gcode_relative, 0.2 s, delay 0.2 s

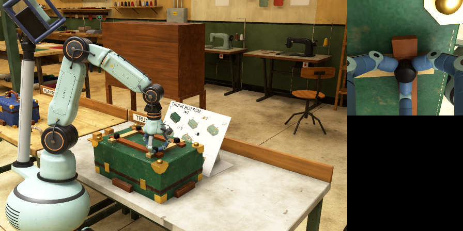R 216 -304 184, 0 1 -100, -83 56 1, 22, tips 0 -19 132, 18 8 132, -15 10 132. Base. Camera -726 -1255 774, 71 63 -31, 66 -75 -1

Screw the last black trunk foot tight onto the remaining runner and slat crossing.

G91 G1 X0.4 Y-0.1 Z-0.1 A0.1 B-0.2 C-0.5 S6.6
